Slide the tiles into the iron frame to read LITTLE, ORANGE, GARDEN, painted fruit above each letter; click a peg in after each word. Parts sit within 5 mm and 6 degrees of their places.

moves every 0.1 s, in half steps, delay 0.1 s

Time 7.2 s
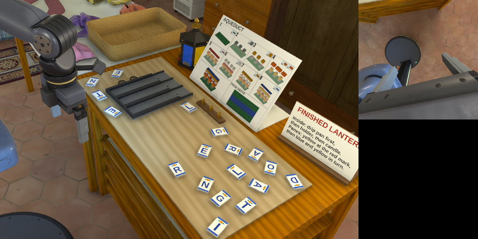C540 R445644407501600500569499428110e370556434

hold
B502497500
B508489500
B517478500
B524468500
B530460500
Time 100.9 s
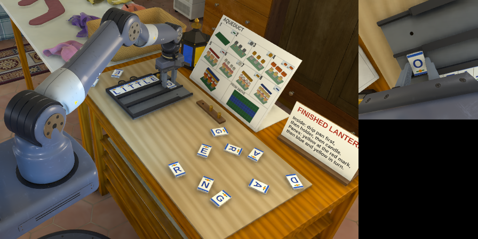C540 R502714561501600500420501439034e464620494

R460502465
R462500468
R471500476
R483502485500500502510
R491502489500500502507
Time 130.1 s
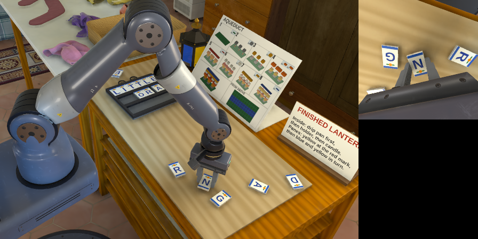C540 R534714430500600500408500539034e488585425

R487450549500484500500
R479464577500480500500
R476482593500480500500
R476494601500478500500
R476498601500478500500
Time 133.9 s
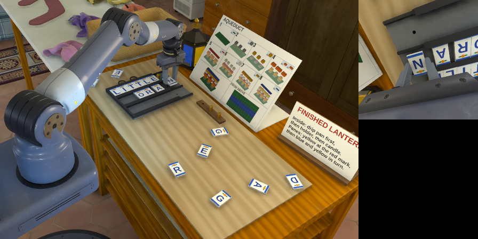C540 R503711562500600500421500439034e464621494

R500506498500498500500
R500514496
R500516496
R500512498
R500506498
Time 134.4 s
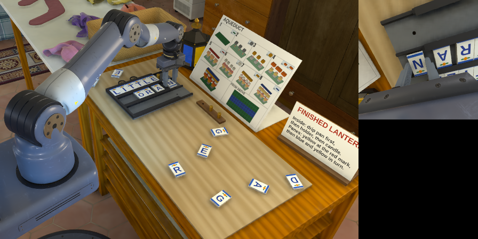C540 R503714562500600500421500438034e464622494

R498502498
R494500494
R487498487
R475498478
R468498472
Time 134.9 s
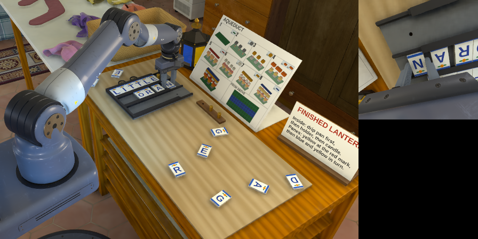C540 R501715560500600500421500439034e464621494

R464498468
R464498470
R471498478
R483498485500500500510
R493498492500500500507
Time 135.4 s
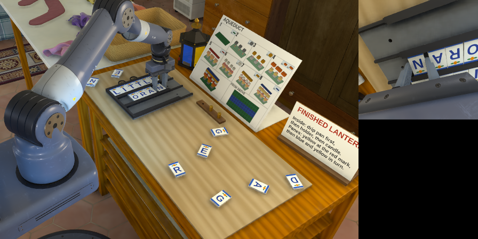C540 R492715554500600500421500439034e460610491

hold
hold
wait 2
R500486498
R502472496500498500500
R511458487500490500500
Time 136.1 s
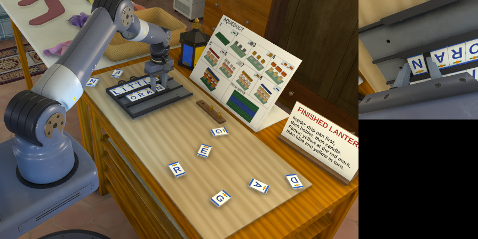C540 R492714553500600500421500439041e459608491

R522454475500482502510
R545462453500472502500
R562478432500464500500
R575488421502460500500
R575494419500460500500
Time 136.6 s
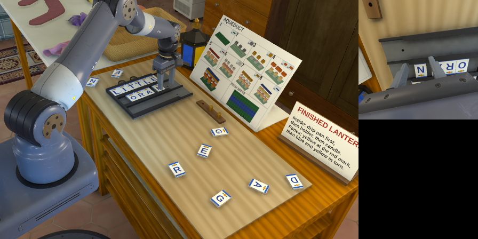C540 R501705544500600500436500424051e463600484

R575498419500460500500
R573498420500460500500
R575500419500460500500
R575498421500460500500
R575498421500460500500
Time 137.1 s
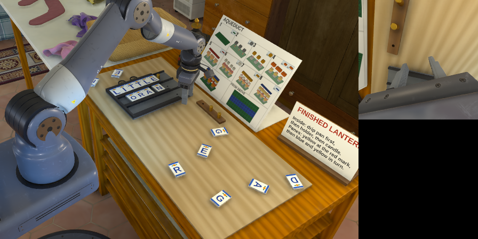C540 R522704522500600500469500405051e474596472

R575498421500460500500
R575502421500460500500
R573504424500462500500
R562514434498460500500
R545522449498460500500
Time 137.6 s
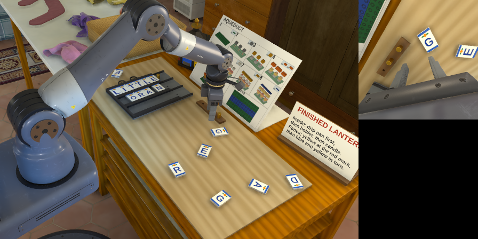C540 R543705500500600501506501400051e485598461

R526526470500468500500
R513524485500478500500
R502514494500488500500
R500506498
hold
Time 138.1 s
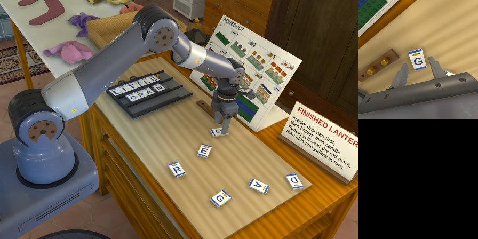C540 R550711493499600500532500405051e491604458

R498500500
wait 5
R498498500
hold
hold
hold
R498510500500502500500
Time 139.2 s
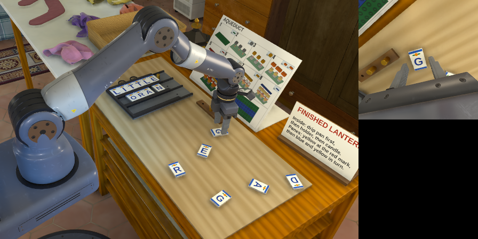C540 R550711493500600500532500405051e491604458

R498520500
R498522500500502500500
R498518498500502498489
R498512498
R498506498
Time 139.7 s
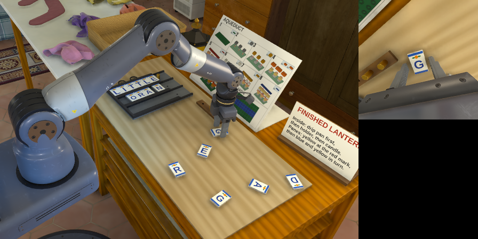C540 R550716493500600500530500405051e492606459

hold
hold
R500498500500500500460
R500498500500500500460
hold
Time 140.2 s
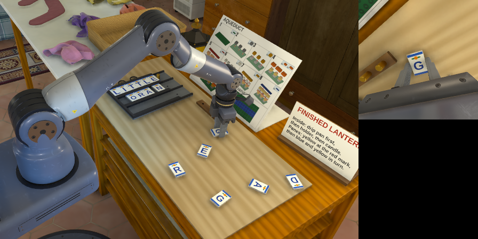C540 R550717493500600500530500405035e492607459

hold
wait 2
R498488498
R498474500500496500500
R494456508500484500500
R485446519500472502500
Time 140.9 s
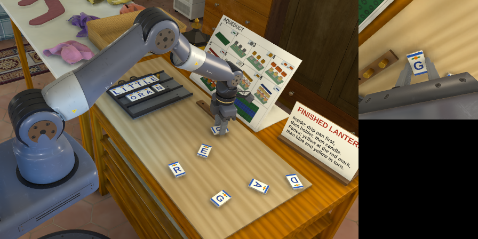C540 R550713493500600500533500405034e491605459

R465452546500456502500
R449468573500442500500
R441484584500438500500
R436494588502438500500
R436498588502438502500
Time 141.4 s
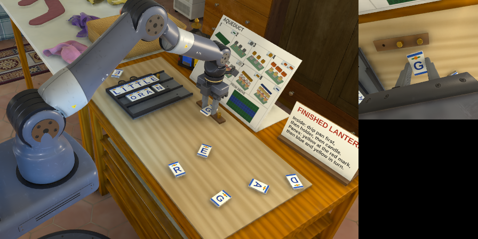C540 R538704510500600499573499431034e483600465

R436498590500438502500
R438498590500440500500
R438498588502440500500
R436500588502438500500
R436500590502438500500
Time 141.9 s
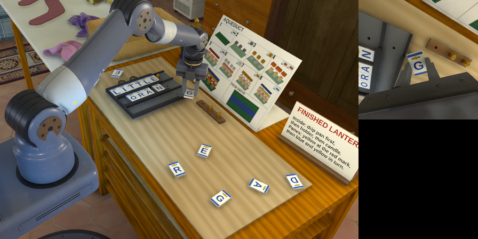C540 R521704536500600500599500484034e474604478

R438500588500440500500
R441502584500438500500
R449512573502438502500
R460520558502440502500
R476522533502452500500
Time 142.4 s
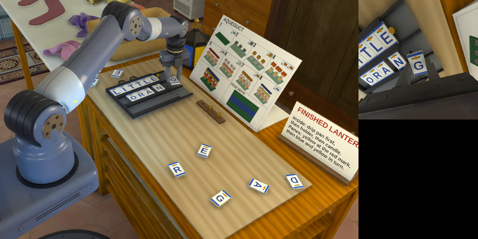C540 R505707559500600500591500542034e465615490

R487520513500466500500
R496514504500482500500
R500506500500494500500
hold
hold
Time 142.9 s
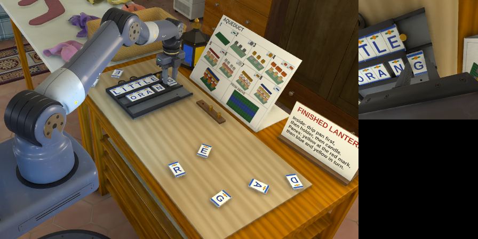C540 R503711562500600499579500561034e464621494

hold
hold
hold
R502498496
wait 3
R498506496
R498514494502498500500
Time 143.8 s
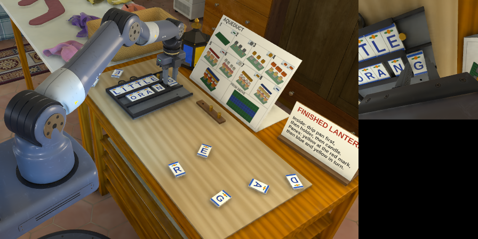C540 R503711562500600499579500561034e464621494

R500514496
R500510498
R498508498
R498504496
R495500492
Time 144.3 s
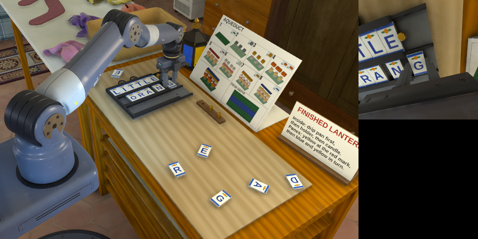C540 R503714562500600500579500562034e464622494

R487500487
R477500481
R468500472
R462500468
R462500468
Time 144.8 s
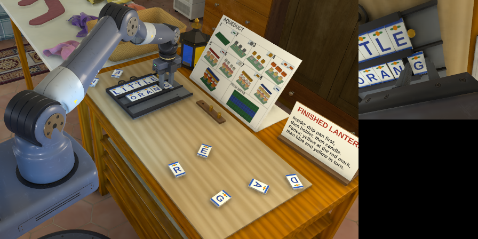C540 R498715558500600501579500562034e462615493

R472500474
R483500485498500500510
R493500492498500500507
hold
hold
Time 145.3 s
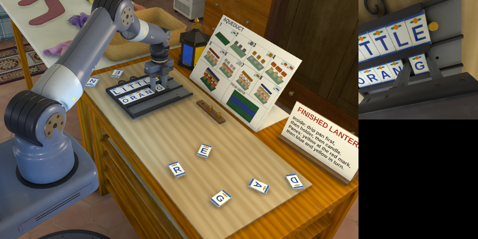C540 R492715553500600500579500562041e459609491

hold
hold
R500486498
R498472500502502500500
R490460503502508500500
R477456511500516500510
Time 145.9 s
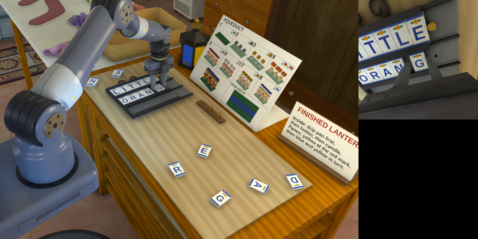C540 R491711553500600500580500560041e459607490

R452462527500526500500
R427476541500534500500
R417488549500536500500
R415496549500536500500
R411498550500536500500
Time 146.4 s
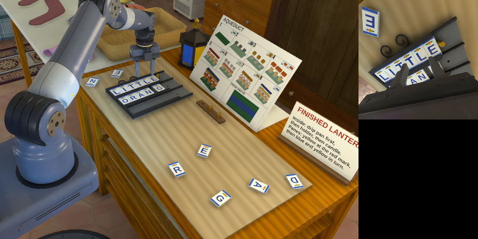C540 R475704564500600500593500536051e450605493

R411500550500536500500
R413502549500536500500
R421508545502536500500
R436516536502536500500
R454522523500534500500
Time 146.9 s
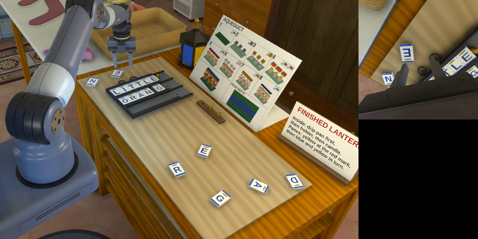C540 R451706578500600500600500502051e437613500

R473524512500528500500
R490520505502520500500
R496512500502510500500
R498504498500504500500
R500500498
